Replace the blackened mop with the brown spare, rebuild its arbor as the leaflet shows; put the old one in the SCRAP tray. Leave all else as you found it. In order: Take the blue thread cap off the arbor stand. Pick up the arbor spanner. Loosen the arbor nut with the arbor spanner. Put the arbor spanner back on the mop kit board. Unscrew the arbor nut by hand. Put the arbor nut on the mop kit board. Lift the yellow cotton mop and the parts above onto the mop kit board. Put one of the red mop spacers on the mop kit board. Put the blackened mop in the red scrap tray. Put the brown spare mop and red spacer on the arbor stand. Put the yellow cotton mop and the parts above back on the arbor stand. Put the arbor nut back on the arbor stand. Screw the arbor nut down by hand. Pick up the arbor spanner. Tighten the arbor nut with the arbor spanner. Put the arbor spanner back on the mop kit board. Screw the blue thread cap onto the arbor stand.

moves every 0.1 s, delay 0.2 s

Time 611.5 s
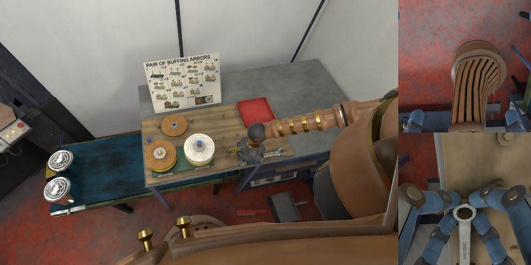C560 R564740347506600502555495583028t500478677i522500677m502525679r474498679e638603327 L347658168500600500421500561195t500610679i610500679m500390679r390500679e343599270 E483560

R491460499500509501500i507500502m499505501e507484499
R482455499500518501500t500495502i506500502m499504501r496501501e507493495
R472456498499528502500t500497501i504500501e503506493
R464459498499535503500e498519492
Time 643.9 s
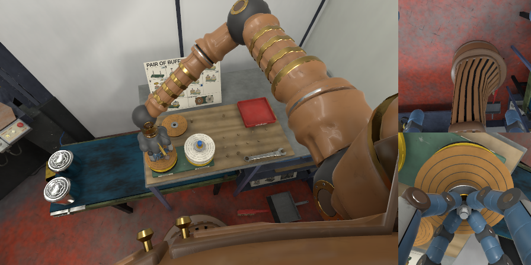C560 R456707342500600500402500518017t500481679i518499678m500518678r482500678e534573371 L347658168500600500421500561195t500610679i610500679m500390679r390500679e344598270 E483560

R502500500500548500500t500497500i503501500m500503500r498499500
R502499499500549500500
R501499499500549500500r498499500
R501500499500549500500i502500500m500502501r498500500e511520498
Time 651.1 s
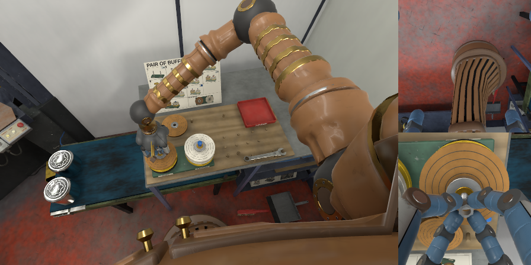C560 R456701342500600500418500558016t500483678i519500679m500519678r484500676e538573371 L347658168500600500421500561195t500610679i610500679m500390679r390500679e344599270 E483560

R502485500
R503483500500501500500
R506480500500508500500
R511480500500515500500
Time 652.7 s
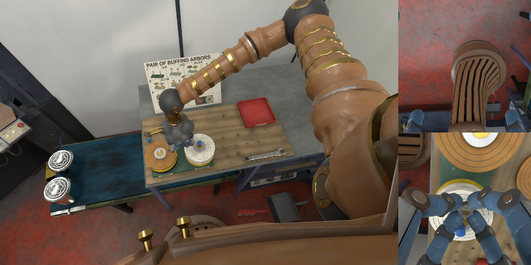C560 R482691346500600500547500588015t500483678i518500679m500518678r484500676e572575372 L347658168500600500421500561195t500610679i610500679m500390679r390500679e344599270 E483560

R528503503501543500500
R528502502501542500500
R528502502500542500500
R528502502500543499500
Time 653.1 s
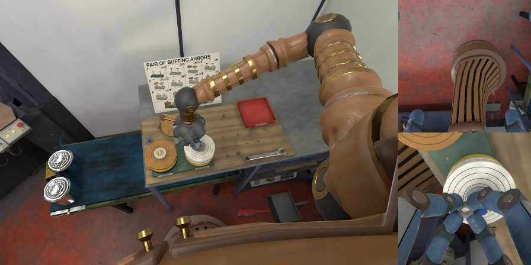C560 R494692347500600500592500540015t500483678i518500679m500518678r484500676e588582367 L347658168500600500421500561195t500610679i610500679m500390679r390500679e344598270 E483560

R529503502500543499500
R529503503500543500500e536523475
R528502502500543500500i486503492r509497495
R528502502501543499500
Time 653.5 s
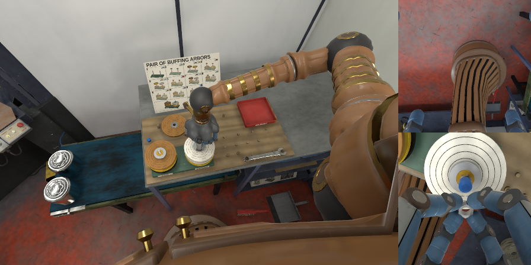C560 R506693348500600500597499475015t500483678i518500679m500518678r484500676e604590359 L347658168500600500421500561195t500610679i610500679m500390679r390500679e344598270 E483560

R528503503501543499500
R528503503500542500500
R528502502500542500500
R528502503500543499500e524525465
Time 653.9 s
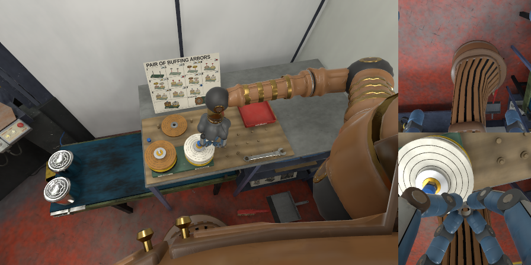C560 R518695350500600500561500420015t500483678i518500678m500518678r484500676e619600346 L347658168500600500421500561195t500610679i610500679m500390679r390500679e343599270 E483560

R528503503500543499500
R527503502500541499500
R522502502501534499500
R517504501501526500500
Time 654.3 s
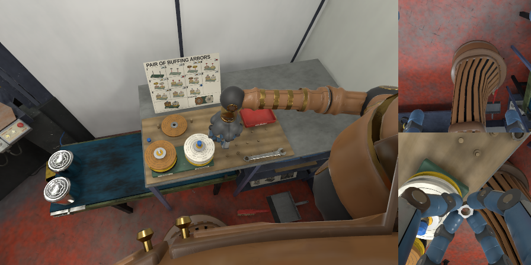C560 R530696351500600499499499400015t500483678i518500678m500518678r484500676e631610330 L347658168500600500421500561195t500610679i610500679m500390679r390500679e343598270 E483560

R515511501500521500500
R512521501500518499500
R508536500500512499500
R504547499500505500500
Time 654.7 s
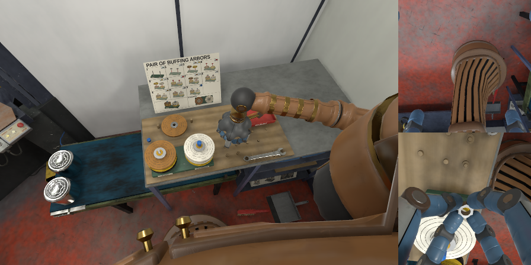C560 R538698353499600500456499410015t500483678i518500678m500518678r484500676e636617318 L347658168500600500421500561195t500610679i610500679m500390679r390500679e343599271 E483560

R503551499501502500500e491521489
R502548499e490520490
R501535499
R501520499
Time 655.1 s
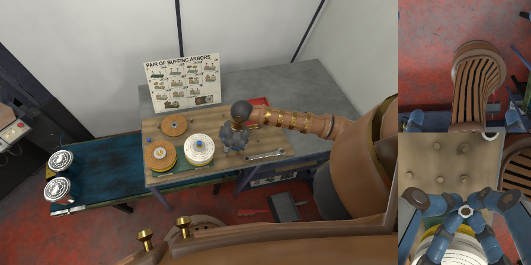C560 R540721353500600499445499416015t500483678i518500678m500518678r484500676e632628312 L347658168500600500421500561195t500610679i610500679m500390679r390500679e344598270 E483560

R500510499
R501504499t500507497i489503494m504491495r507498497
R501501499t500505498i491503496m504493497r505498498
Ri491502495m504493496
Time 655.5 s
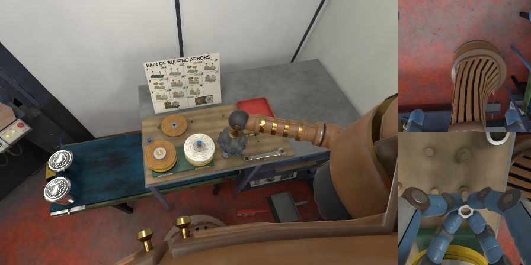C560 R540729353500600500445500416015t500483678i518500678m500518678r484500676e631630311 L347658168500600500421500561195t500610679i610500679m500390679r390500679e344599270 E483560

hold
Rm504492496
R501500499
R501507499
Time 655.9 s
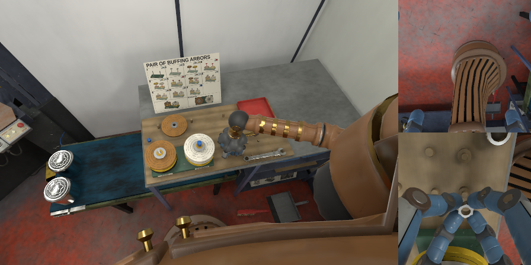C560 R540730353500600500445500416016t500482678i518500679m500518678r484500677e631630311 L347658168500600500421500561195t500610679i610500679m500390679r390500679e344599270 E483560

R500514500
R500519500
R500520500
R501515500
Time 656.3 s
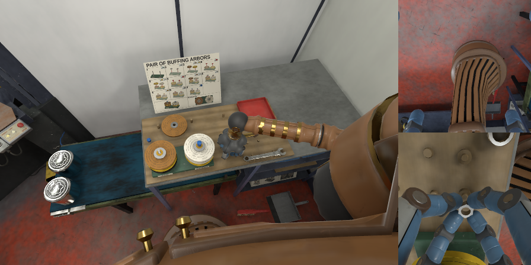C560 R540733353500600500445500416016t500482678i518500678m500518678r484500677e630631311 L347658168500600500421500561195t500610679i610500679m500390679r390500679e344599271 E483560

R502509500t500507496i489503494m503490495r508498496
R501505499t500506497i490503495m503492496r506498497
Ri491502495
Rr505498497
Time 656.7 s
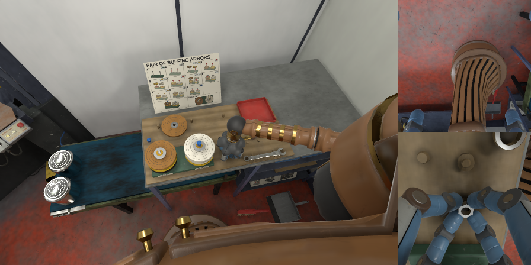C560 R540740353500600500445500416016t500483678i518500678m500518678r484500677e628634310 L347658168500600500421500561195t500610679i610500679m500390679r390500679e344599270 E483560

hold
hold
Rt500503499i495501498m502496499r503499499
R501499499t500499500i500500501m500499500r500500501
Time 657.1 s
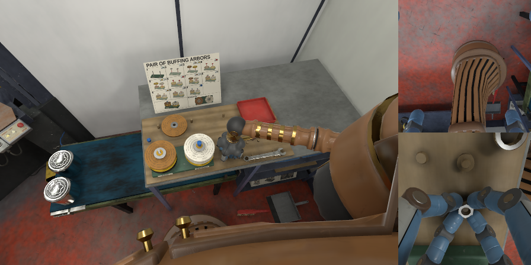C560 R540740353500600500445500416016t500483678i519500678m500518678r484500677e628634310 L347658168500600500421500561195t500610679i610500679m500390679r390500679e344599271 E483560

R501498499i501500500m500501500r499500500
R501497500t500498499i502500499m500502499r499500499
R501491500t500498499i502500499m500502499r498500499
R501483499t500497500i503500500m500503500r497500500
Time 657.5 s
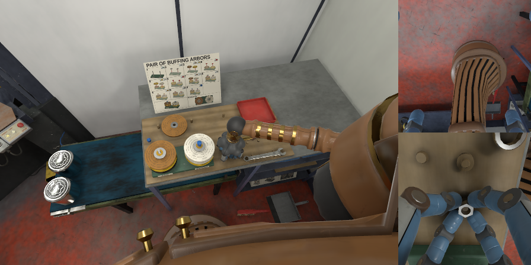C560 R540740353500600500445500416019t500481678i520500679m500520679r483500677e628634310 L347658168500600500421500561195t500610679i610500679m500390679r390500679e344599271 E483560

R501475499t500491500i508500500m500509500r490500501
R501469500t500486501i513500500m500514501r484500502
R501467500t500482501i517500500m500518501r480500502
R502468499499500500500t500482501i519500501m500520501r479500502e506491503
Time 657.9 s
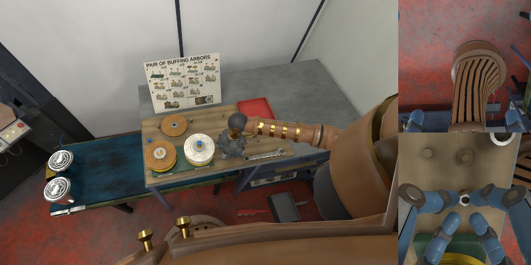C560 R540731353500600500445500416030t500475678i525500678m500525678r477500677e630631311 L347658168500600500421500561195t500610679i610500679m500390679r390500679e344599270 E483560

R501468500t500482500i520500500m500520500r479500500
R501467499t500482500i520500500m500520500r480500500
R501467500t500482500i520500500m500519500r480500500
R501468499t500482500i519500500m500519500r481500500
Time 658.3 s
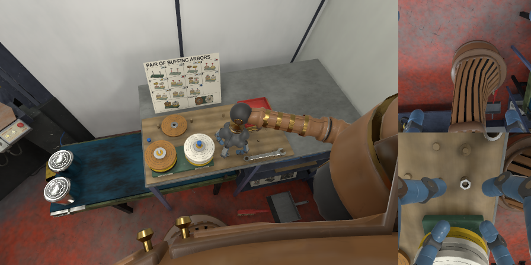C560 R540716353500600500445500416075t500452679i546500679m500547679r453500679e633626312 L347658168500600500421500561195t500610679i610500679m500390679r390500679e344599271 E483560

R501468499t500482500i519500500m500519500r481500500
R500467500t500482500i519500500m500519500r481500500
R498469499t500482500i519500500m500519500r481500500
R495473498t500482500i519500500m500519500r481500500
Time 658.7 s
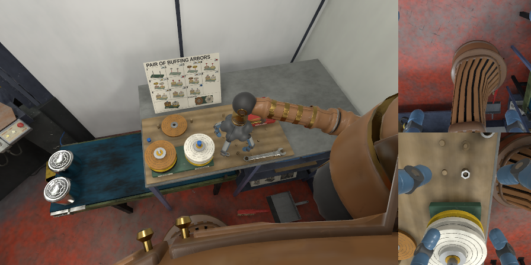C560 R540702353500600500445500416121t500430679i569500679m500570679r430500679e636621314 L347658168500600500421500561195t500610679i610500679m500390679r390500679e344599271 E483560

R486482497t500486500i515500500m500514500r486500500e490503512
R478490496
R472495496
R469496496
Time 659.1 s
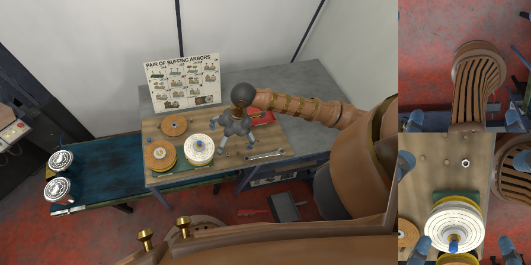C560 R535692353500600500445500416162t500409679i591500679m500591679r409500679e635618319 L347658168500600500421500561195t500610679i610500679m500390679r390500679e343599271 E483560

R468497495
R468497495
R469497494
R469497494
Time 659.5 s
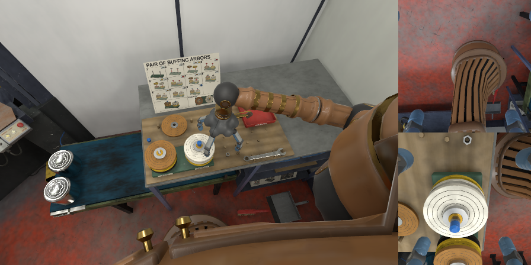C560 R521690351500600500445500416165t500407679i593500679m500592679r408500679e624622327 L347658168500600500421500561195t500610679i610500679m500390679r390500679e344599270 E483560

R470497495
R470498495e470511513
R469498495
R469498495e470497521
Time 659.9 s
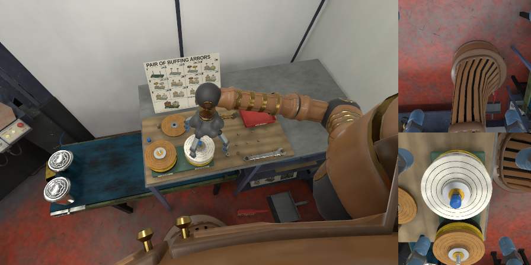C560 R507689349500600499445500416165t500407679i593500679m500592679r408500679e612626336 L347658168500600500421500561195t500610679i610500679m500390679r390500679e344599270 E483560

R469497495e471487527
R470497495e470492521
R470497495
R469497495
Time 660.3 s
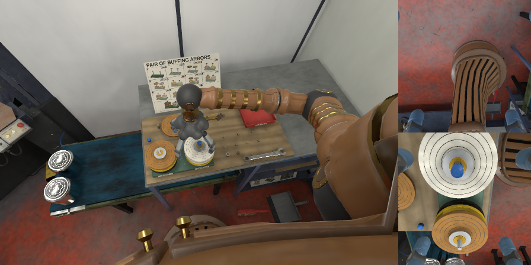C560 R491688347501600500445500416165t500407679i593500679m500592679r408500679e595625346 L347658168500600500421500561195t500610679i610500679m500390679r390500679e344599270 E483560

R469497495
R469497495
R470497495
R470498495
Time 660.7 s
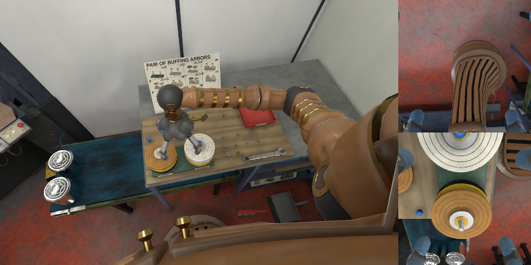C560 R476687345501600499445500416165t500407679i593500679m500592679r408500679e580627351 L347658168500600500421500561195t500610679i610500679m500390679r390500679e344599270 E483560

R469498495
R470499495
R474507495
R480517496
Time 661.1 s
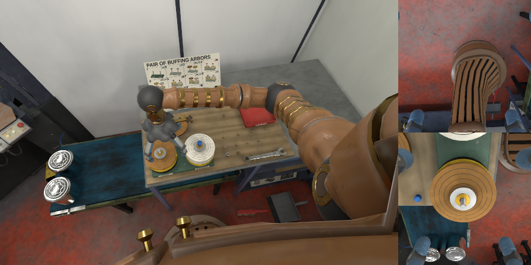C560 R464686343501600499445500416165t500407679i593500679m500592679r408500679e569627353 L347658168500600500421500561195t500610679i610500679m500390679r390500679e344599270 E483560

R489525498
R496529499
R500525499
R501517499
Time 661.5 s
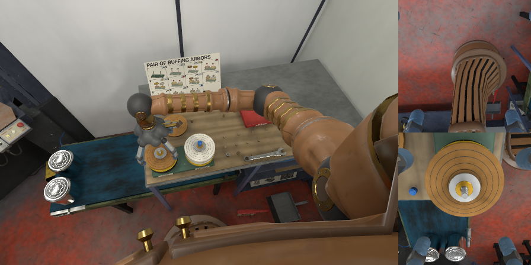C560 R456695342501600499445500416165t500407679i593500679m500592679r408500679e560629352 L347658168500600500421500561195t500610679i610500679m500390679r390500679e344599270 E483560

R502509499
R502504499
R501501499
hold
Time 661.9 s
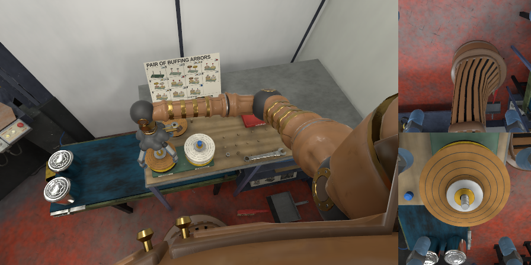C560 R456702342500600500445500416165t500407679i593500679m500592679r408500679e560632350 L347658168500600500421500561195t500610679i610500679m500390679r390500679e344599270 E483560

hold
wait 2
R502507499
R502517499
R502530500
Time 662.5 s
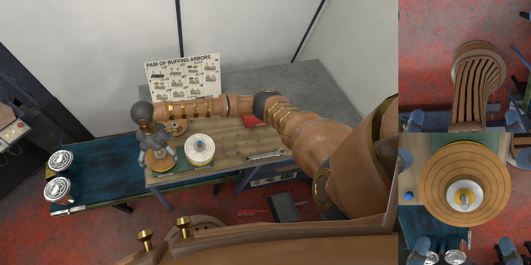C560 R456702342500600500445500416165t500407679i593500679m500592679r408500679e560632350 L347658168500600500421500561195t500610679i610500679m500390679r390500679e344599270 E483560

R502539500
R502532499
R501519499
R501509499
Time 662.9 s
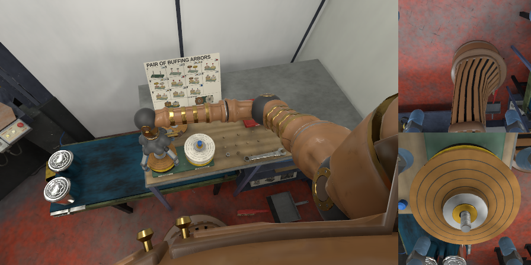C560 R456717342500600499445500416165t500407679i593500679m500592679r408500679e560636346 L347658168500600500421500561195t500610679i610500679m500390679r390500679e344599270 E483560

R502503499
R502500499
hold
hold
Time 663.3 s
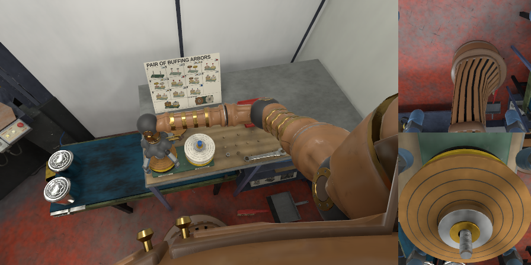C560 R456721342500600500445500416165t500407679i593500679m500592679r408500679e560637345 L347658168500600500421500561195t500610679i610500679m500390679r390500679e344599270 E483560

R501500500t500505500i498500500m500498500r502500500
Rt500511500i492500500m500492500r507500500
R501501499t500513500i489500500m500489500r511500500
Ri489500500m500489500r511500500
Rt500499500i489500500m500490500r511500500
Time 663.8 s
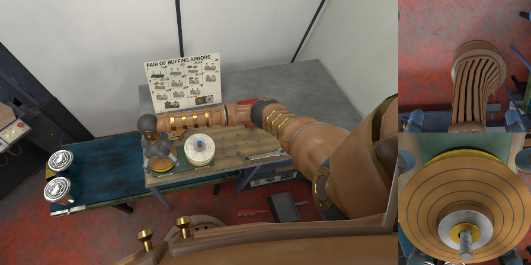C560 R456721342500600500445500416158t500412679i591500679m500590679r410500679e560637345 L347658168500600500421500561195t500610679i610500679m500390679r390500679e344599270 E483560

R501500499t500499500i492500500r506500500
R501501499t500510501i479500500m500479500r519500500
R502500500t500521500i466501498m500467498r532500498
R502492500t500521499i466501497m500467497r533501497
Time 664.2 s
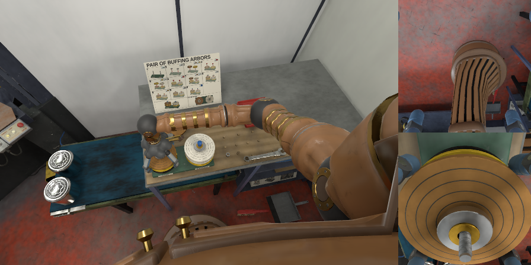C560 R456721342500600500445500416146t500416679i583499679m500582679r418500679e560638345 L347658168500600500421500561195t500610679i610500679m500390679r390500679e344599270 E483560

R502483500i466501497
R501473500m501468497
R501464499r533500497
R501461499
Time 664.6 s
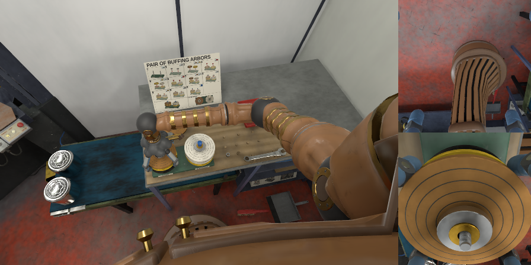C560 R456717342500600500445500416143t500418680i582499679m499581679r419500679e560637346 L347658168500600500421500561195t500610679i610500679m500390679r390500679e344598270 E483560

R502463500
R502463500
R502462501
R509467507
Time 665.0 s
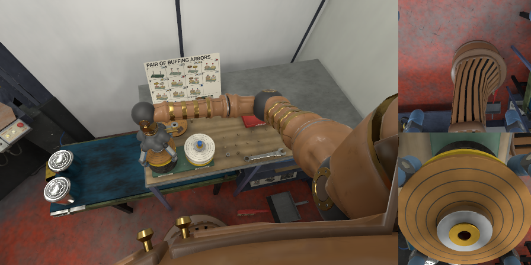C560 R456699342500600500445500416143t500418679i582499679m500581679r419499679e561631351 L347658168500600500421500561195t500610679i610500679m500390679r390500679e344599270 E483560

R517476515
R528487527500500500500
R536496535
R540501538e535496497
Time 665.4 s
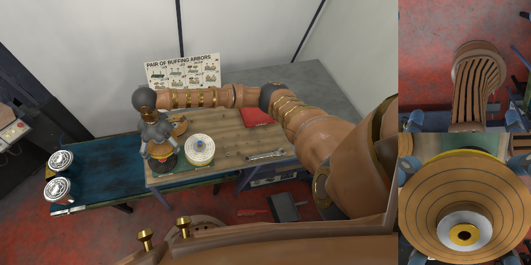C560 R461689347500600500445500416143t500418679i582499679m500581679r419499679e564627353 L347658168500600500421500561195t500610679i610500679m500390679r390500679e345599270 E483560

R540503539e534496496
R539504538e531492497
R539503538
R539503538
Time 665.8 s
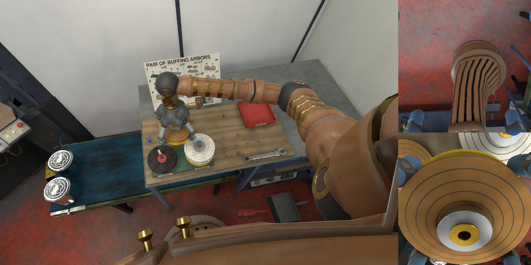C561 R479691367499600500445499416143t500418679i582499679m500581679r419499679e583623352 L347658168500600500421500561195t500610679i610500679m500390679r390500679e344598270 E483560

R540504538m500468497r533499497
R539506538
R538509537
R536512535
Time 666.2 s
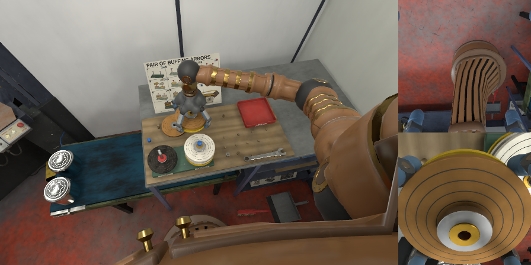C561 R494694382500600500445499416143t500418679i582499679m500581679r419499679e593620350 L347658168500600500421500561195t500610679i610500679m500390679r390500679e344599270 E483560

R533515531
R528523526
R523533521
R517542515
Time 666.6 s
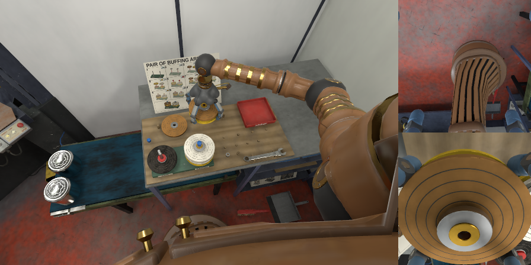C561 R509701397500600499445499416143t500418679i582499679m499580679r419499679e600618348 L347658167500600500421500561195t500610679i610500679m500390679r390500679e343599269 E483560

R512548511
R507551506i467500497r533499497
R504549502
R502540499
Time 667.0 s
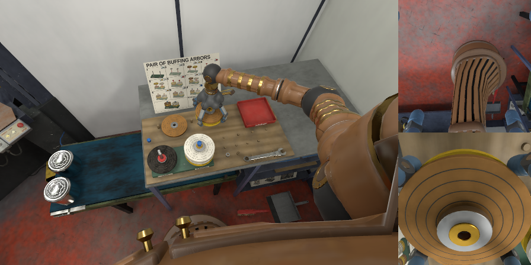C561 R516721404500600499445499416143t500418679i582499679m499580679r419499679e599623345 L347658167500600500421500561195t500610679i610500679m500390679r390500679e344599269 E483560

R500529498
R500517498
R501509499
R501504499
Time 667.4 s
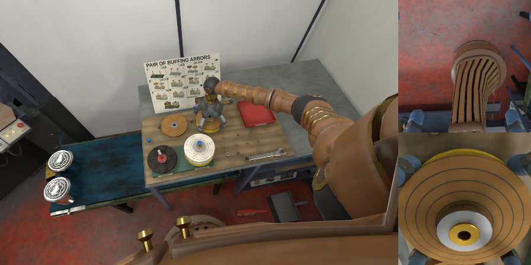C561 R516738404500600499445499416143t500418679i582498679m499580679r419499679e593630343 L347658167500600500421500561195t500610679i610500679m500390679r390500679e344599269 E483560

hold
R501499499
hold
hold
R500500499t500510500i483500500m500484500r517499500
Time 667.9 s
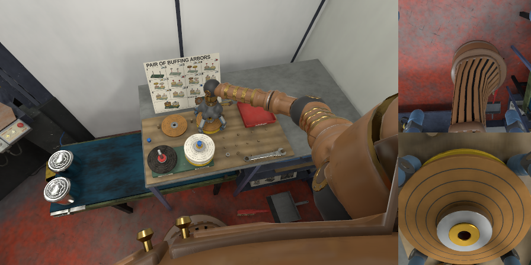C560 R516741405500600500445500416144t500417679i582498679m500580679r419499679e592631343 L347658168500600500421500561195t500610679i610500679m500390679r390500679e344599270 E483560

Rt500501500i500500501m500500501r500500501
R501499499t500499500i501500500m500501500r499500500
R501497499t500499500i502500500m500501500r499500500
R501491499t500498500i502500500m500502500r499500500
R501482499t500498500i502500500m500502500r498500500
R502470499t500492500i508501500m500508500r492501500e509493502
R502463499m500509500r491501500
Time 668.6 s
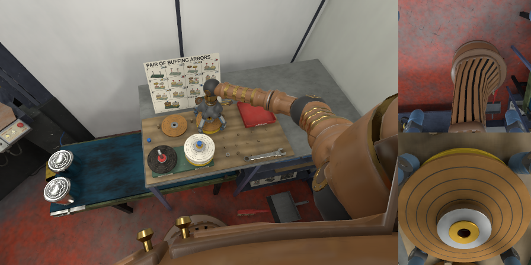C561 R516738404500600500445500416148t500415679i585498679m500583679r417499679e593630343 L347658168500600500421500561195t500610679i610500679m500390679r390500679e344599270 E483560

R502469499m500508499
R501480500
R501490500
R501495500i501501500
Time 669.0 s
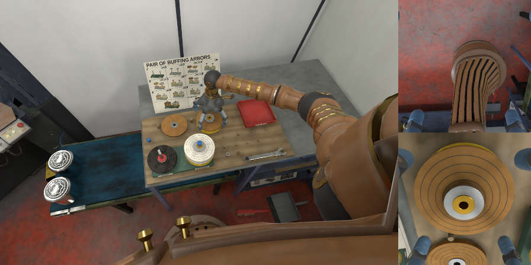C560 R516725404500600501445500416164t500407679i592499679m500591679r409500679e598627344 L347658168500600500421500561195t500610679i610500679m500390679r390500679e344599270 E483560

hold
hold
hold
R501491499t500503499i498500499m500497500r501500499
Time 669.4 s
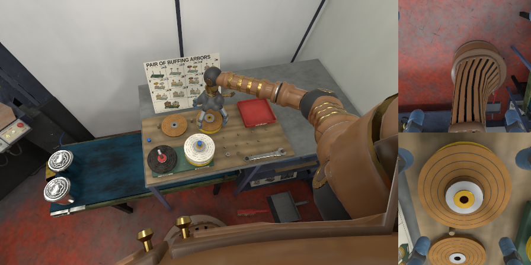C561 R516723404500600500445500416166t500407679i593500679m500593679r408500679e598625344 L347658168500600500421500561195t500610679i610500679m500390679r390500679e344598270 E483560

R501481499t500509499i493500499m500491500r507500499
R499467496t500512500i489500500m500487501r511500500
R494457492t500510500i487500500m500487500r512500500
R488456486i487500500m500488500r513500500
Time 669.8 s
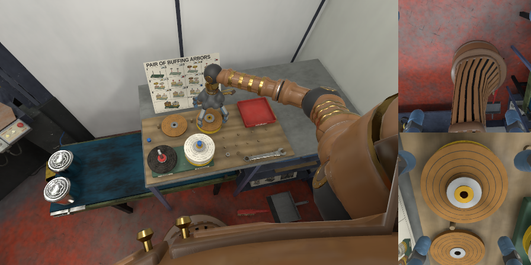C561 R516717404500600500445500416155t500413679i589500678m500587679r412500679e599624345 L347658168500600500421500561195t500610679i610500679m500390679r390500679e344598270 E483560

R481461478t500504500i488500500m500489500r512500500
R474467471t500504500i488500500m500488500r512500500
R469473467t500506500i488500500m500488500r512500500
R465480464t500508500i488500500m500488500r512500500
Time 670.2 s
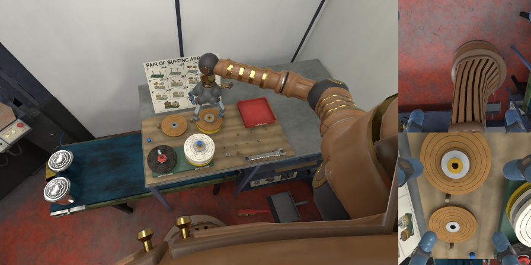C560 R509699397500600501445500416132t500421679i574500679m500573679r426500679e602618347 L347658168500600500421500561195t500610679i610500679m500390679r390500679e343599270 E483560

R465486462t500509500i488500500m500488500r512500500
R465491461t500511500i488500500m500488500r512500500
R464493461t500512500i488500500m500488500r512500500
R464494461t500512500i488500500m500488500r512500500
